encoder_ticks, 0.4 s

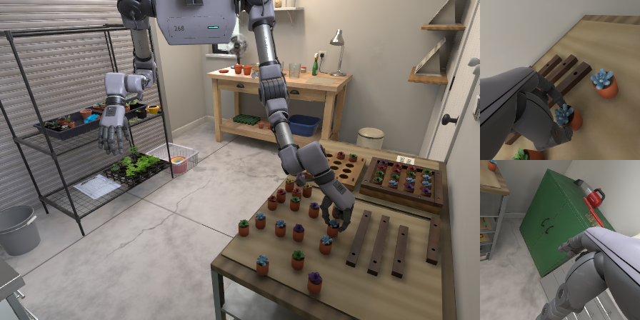R joints -41 8 139 2 -61 7, 259 -290 214, 0 0 -100, 100 0 0, 96, tips 15 -12 123, 26 105 124, 5 106 125, -16 106 122, -40 102 103. L joints 22 7 43 -29 -41 62, 558 404 47, 0 -1 -100, -71 -71 0, 15, tips 15 -25 124, 22 -68 125, 5 -43 71, -11 -40 63, -27 -37 57. Torso joints 789. Base. Camera 1202 89 622, -88 4 -46, 6 100 -2
1584,2143,3627,2068,1355,2129,96,15,-12,123,26,105,124,5,106,125,-16,106,122,-40,102,103,2296,2123,2541,1721,1584,2753,15,15,-25,124,22,-68,125,5,-43,71,-11,-40,63,-27,-37,57,789,0,0,2048

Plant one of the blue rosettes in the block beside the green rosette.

1583,2143,3627,2068,1355,2129,96,15,-12,123,26,105,124,5,106,125,-16,106,122,-40,102,103,2253,2129,2698,1778,1478,2688,0,16,-35,122,21,-58,122,5,-43,67,-11,-40,60,-27,-37,55,789,0,0,2048
